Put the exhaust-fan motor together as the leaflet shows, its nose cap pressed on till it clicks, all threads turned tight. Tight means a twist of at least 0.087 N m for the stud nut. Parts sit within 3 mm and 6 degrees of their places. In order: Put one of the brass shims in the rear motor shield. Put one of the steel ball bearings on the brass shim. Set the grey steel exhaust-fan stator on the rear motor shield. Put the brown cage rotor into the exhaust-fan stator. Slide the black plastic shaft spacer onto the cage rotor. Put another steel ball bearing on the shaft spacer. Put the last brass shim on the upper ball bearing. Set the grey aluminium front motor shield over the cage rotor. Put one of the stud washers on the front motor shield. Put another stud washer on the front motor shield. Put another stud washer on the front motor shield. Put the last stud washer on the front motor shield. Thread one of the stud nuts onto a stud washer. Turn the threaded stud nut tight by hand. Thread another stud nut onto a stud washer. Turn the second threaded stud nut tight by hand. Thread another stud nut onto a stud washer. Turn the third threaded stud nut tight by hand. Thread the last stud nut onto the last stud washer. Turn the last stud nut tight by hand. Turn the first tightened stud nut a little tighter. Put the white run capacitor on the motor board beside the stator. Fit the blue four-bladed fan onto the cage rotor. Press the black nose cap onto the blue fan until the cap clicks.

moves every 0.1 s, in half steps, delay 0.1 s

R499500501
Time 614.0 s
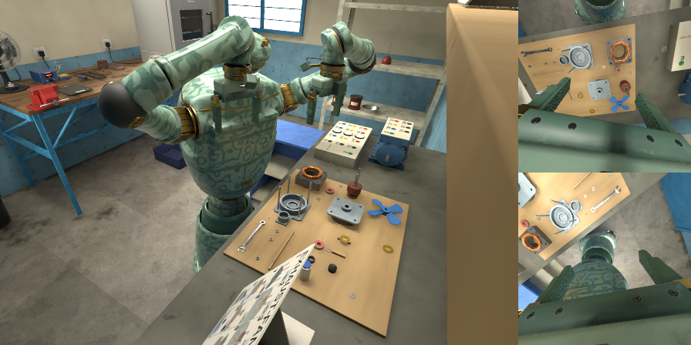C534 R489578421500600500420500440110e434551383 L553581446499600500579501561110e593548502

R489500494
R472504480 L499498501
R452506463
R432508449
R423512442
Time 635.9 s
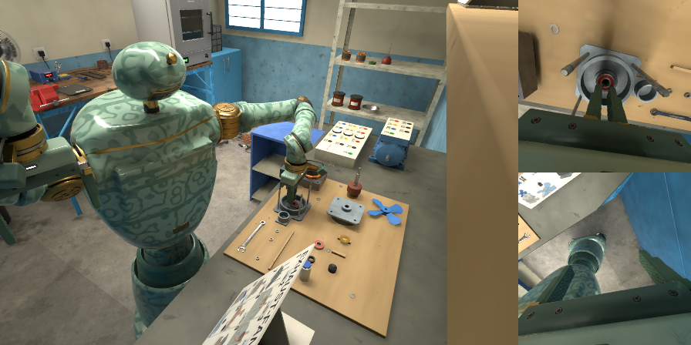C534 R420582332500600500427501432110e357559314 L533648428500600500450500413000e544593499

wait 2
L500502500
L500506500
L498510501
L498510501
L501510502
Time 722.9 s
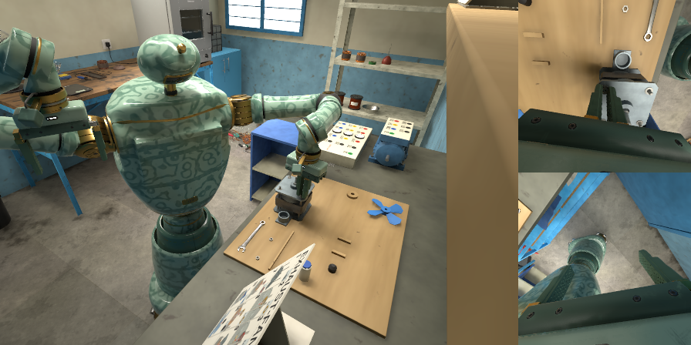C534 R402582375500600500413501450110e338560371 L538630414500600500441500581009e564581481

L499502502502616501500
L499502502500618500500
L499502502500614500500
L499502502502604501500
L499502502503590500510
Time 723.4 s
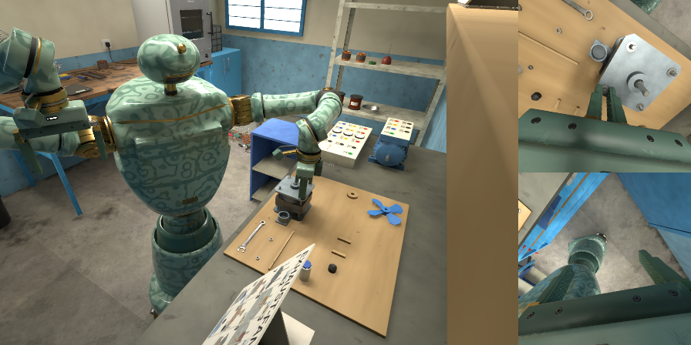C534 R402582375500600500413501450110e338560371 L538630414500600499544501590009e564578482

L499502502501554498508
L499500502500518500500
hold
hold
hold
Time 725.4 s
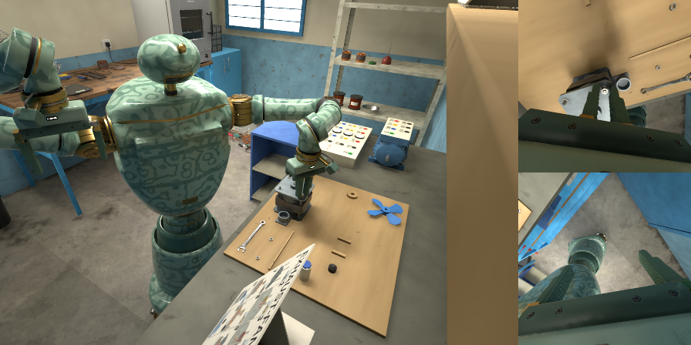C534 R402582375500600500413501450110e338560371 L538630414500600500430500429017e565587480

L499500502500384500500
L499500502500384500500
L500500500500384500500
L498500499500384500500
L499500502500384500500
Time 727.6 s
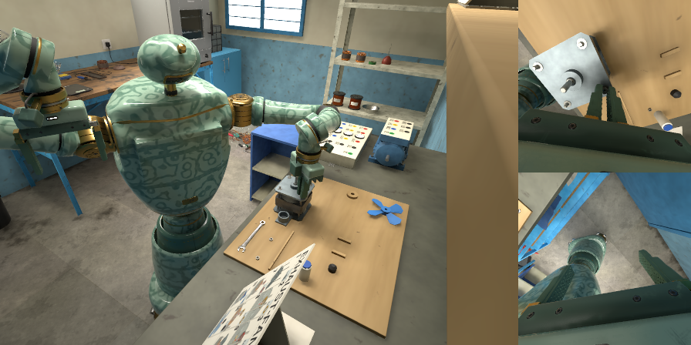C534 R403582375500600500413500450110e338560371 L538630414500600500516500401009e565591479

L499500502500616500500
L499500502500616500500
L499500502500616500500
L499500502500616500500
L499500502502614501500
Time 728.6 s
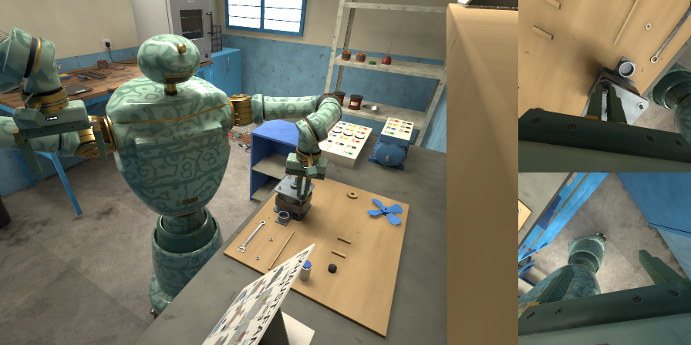C534 R403582375500600500413501450110e338560371 L538630414500600499412500547009e565583481

L499500502503616500500
L499500502500616500500
L499500502500616500500
L499500502500616500500
L499500502502614501500
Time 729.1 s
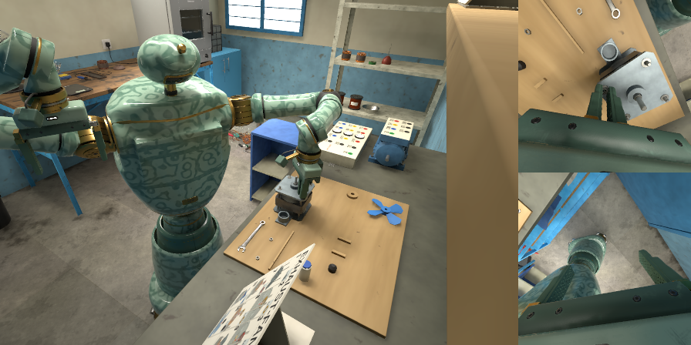C534 R402582375500600500413501450110e338560371 L538630414500600500503500600009e564579481

L499500502502604501500e497482500
L499500502500586500508
L500500503500552500500
hold
L500498500500502500500
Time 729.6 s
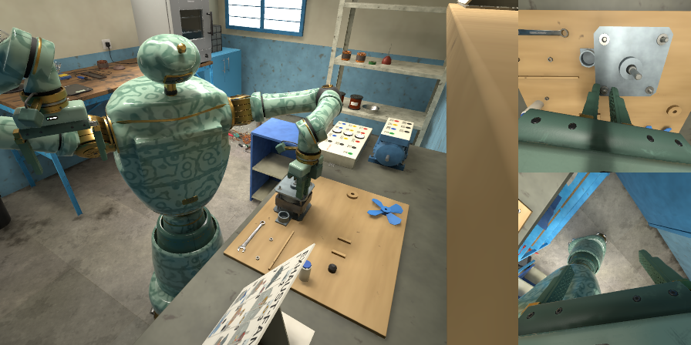C534 R402582375500600500413501450110e338560371 L538631414500600500571501571017e564577482

hold
hold
hold
L500498500500450500500
L500498500500400500500
L500500500500386500500
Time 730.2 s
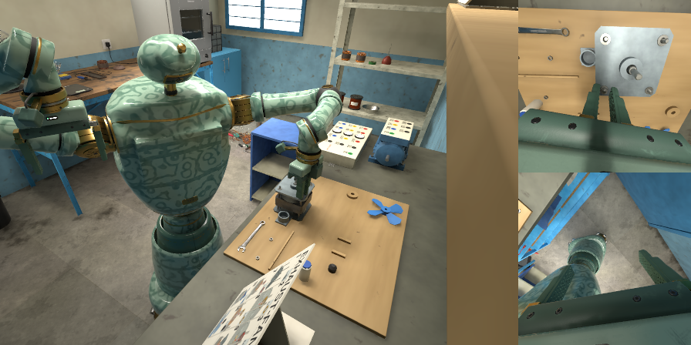C534 R402582375500600500413501450110e338560372 L538630414500600500550500587017e564578481

L500500500500384500500
L499500502500382500500
L499500502500384500500
L499500502500384500500
L500500500498384499500
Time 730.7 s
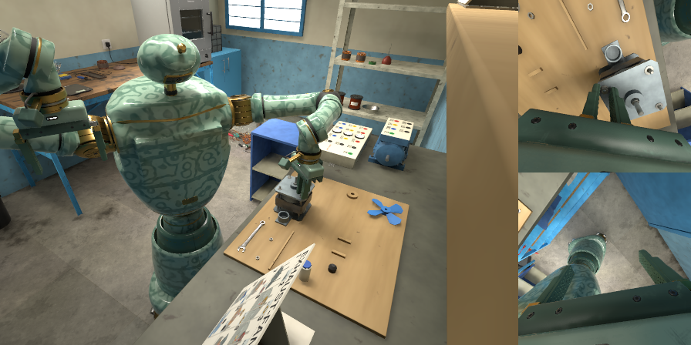C534 R402582375500600500413501450110e338560371 L538631414499600500445499583017e565582481

L500498500498384499500
L499498502500384500500
L499500502500384500500
L500500500500384500500
L499500502500384500500
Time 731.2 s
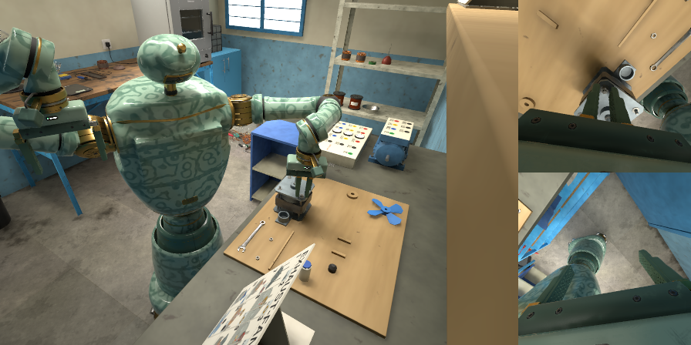C534 R402582375500600500413501450110e338560371 L538630414500600500401500487017e565586480

L500500500501384498500e501508498
L499500502500384500500
L498498499498384499500
L499500502500384500500
L500500500500384500500
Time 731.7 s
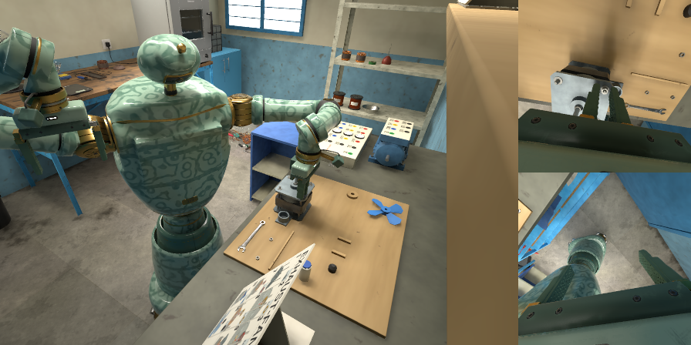C534 R402582375500600500413501450110e338560371 L538631414500600500478500402017e565590480

L500498500500384500500
L499498502500386500500
L499500502500384500500
L499500502500384500500
L500500500500396500500
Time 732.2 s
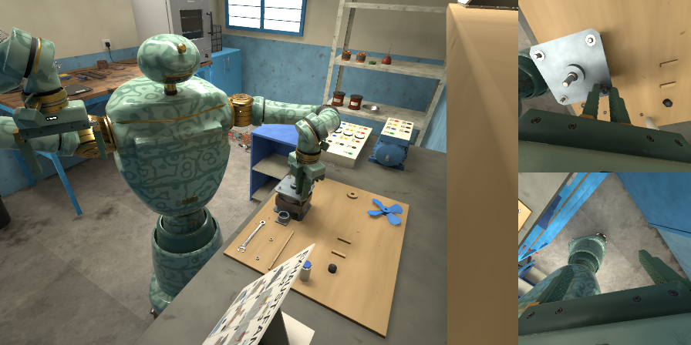C534 R402582375500600500413501450110e338560371 L538630414500600500578500437017e565595479

L500500500500412500490
L499500502500448500500
hold
hold
hold
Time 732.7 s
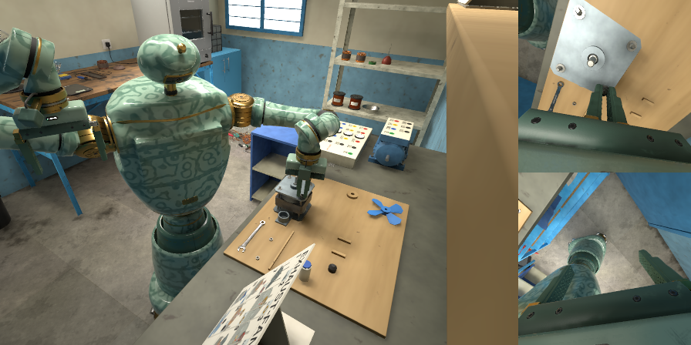C534 R403582374500600500413501450110e338560371 L538630414500600500597500475010e565597478

hold
L499500502502550501500
L499500502502598501500
L499500502500614500500
L499500502500616500500
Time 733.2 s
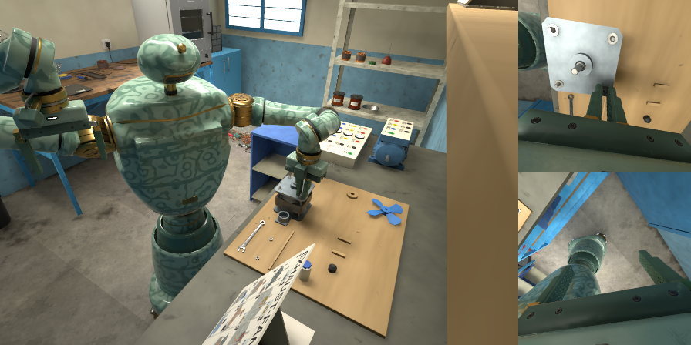C534 R403582375500600500413501450110e338560371 L538630414500600500566500425010e565594479

L499500502500616500500
L499500502500616500500
L499500502500618500500
L500500500500616500500
L500500500500616500500
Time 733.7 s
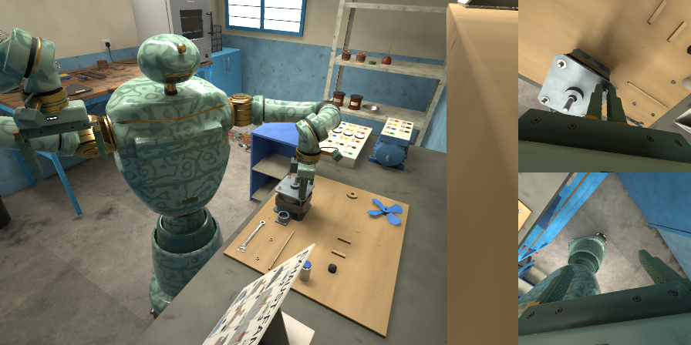C534 R403582375500600500413500450110e338560371 L538631414500600500462500408010e565589480

L500500500500616500500
L500500500500616500500
L500500500500616500500
L500500500500616500500
L500500500500616500500
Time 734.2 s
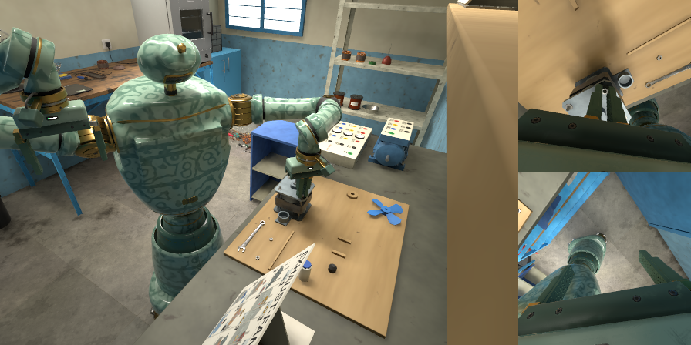C534 R402582375500600500413500450110e338560371 L538631414500600500400500493010e565585480

L500500500500616500500
L500500500500616500500
L500500500500616500500
L499500502500616500500
L499500502502616501500
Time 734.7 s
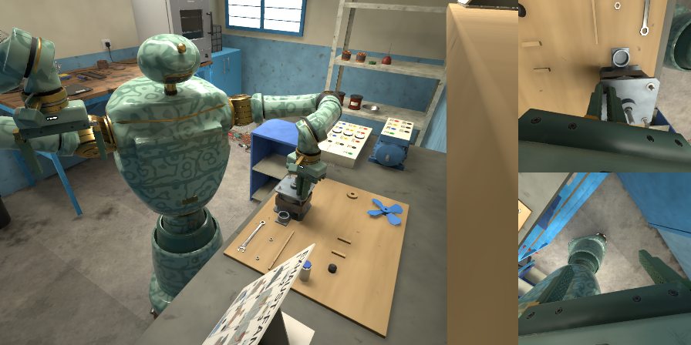C534 R402582375500600500413501450110e338560371 L538631414501600500450500586009e564581481

L499500502502616501500
L499500502502616501500
L499500502502616501500
L499500502500604500500
L499500502500586500508
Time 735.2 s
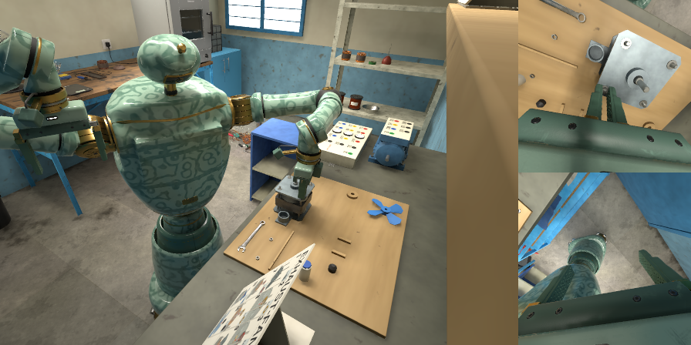C534 R403582374500600500413501450110e338560371 L538631414500600500552500585010e564578481

L499500502502552501500
hold
hold
hold
L502498501498450499500
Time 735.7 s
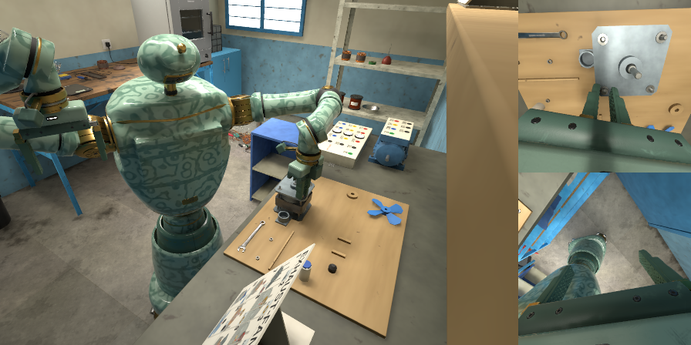C534 R402582375500600500413501450110e338560371 L538631414500600500571500571018e564577481

L502498501498402499500e500502500
L499500502500384500500
L497500500500384500500
L500500500500384500500
L500498500498384499500
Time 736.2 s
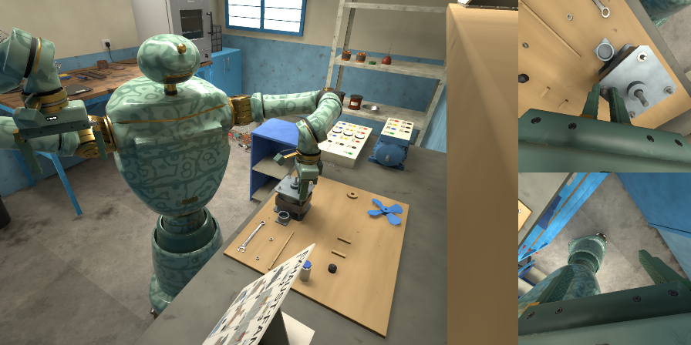C534 R402582375500600500413501450110e338560371 L538631414500600500464500593018e564580481

L499500502498384499500
L499500502500384500500
L500500500500384500500
L500500500498384499500
L499498502498384499500
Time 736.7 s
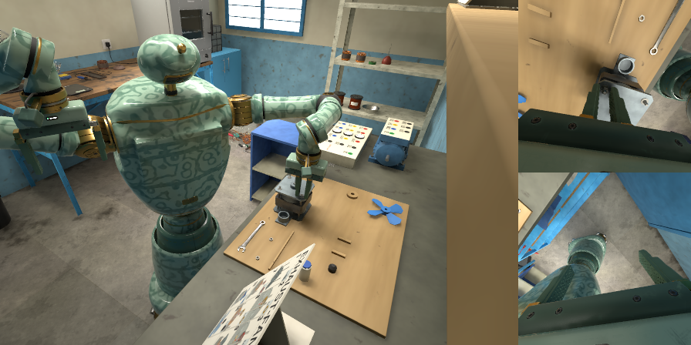C534 R403582375500600500413501450110e338560371 L538631414500600500402500520018e565584481

L499498502500384500500
L500500500500384500500
L500500500500384500500
L499500502500384500500
L499498502498384499500e500508497
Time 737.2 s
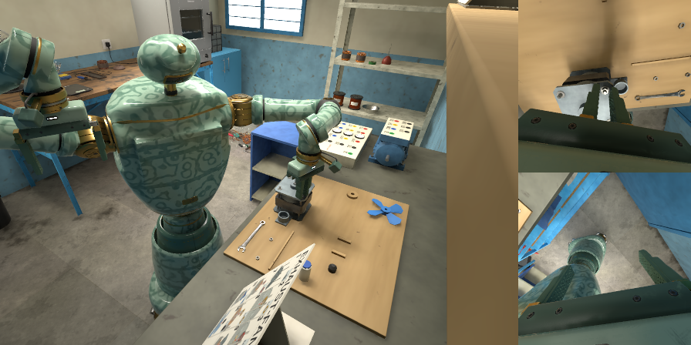C534 R402582375500600500413501450110e338560371 L538631414499600500438500421018e565588480

L497498500500384500500
L500500500500382500500
L500500500500384500500
L500500500500384500500
L499500502500384500500
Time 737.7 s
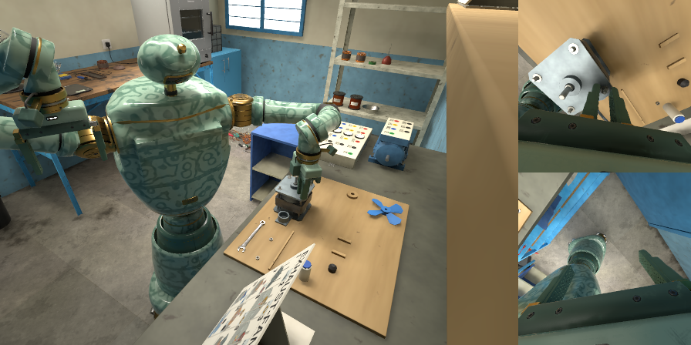C534 R402582375500600500413501450110e338560371 L538631414500600500543500410018e565592479

L499500502500384500500
L499498502500394500500
L500498500500412500490
L500500500500450500500
L499500502500484500500
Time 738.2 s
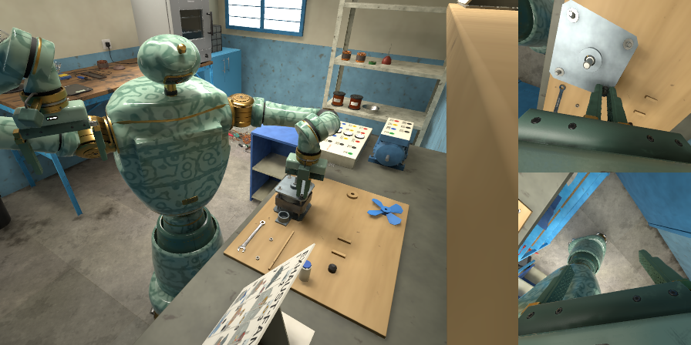C534 R402582375500600500413501450110e338560371 L538631414500600500597500474010e565597478

L499500502500498500500
L499500502500500500497
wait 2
L499500502502550501500
L499500502502600501500
L499500502500614500500
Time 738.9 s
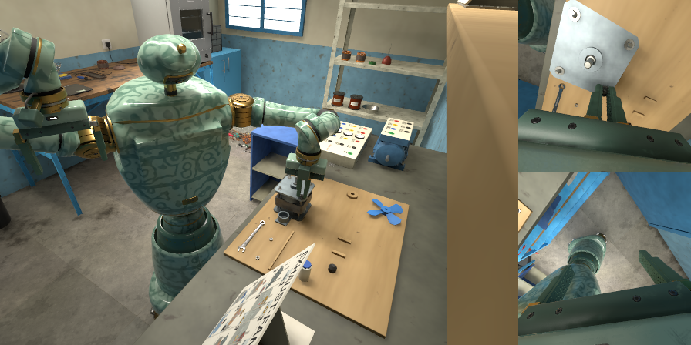C534 R403582375500600500413501450110e338560371 L538631414499600500587500451009e565595479

L499500502500616500500
L499500502500616500500
L499500502500616500500
L499500502500616500500
L499500502500616500500
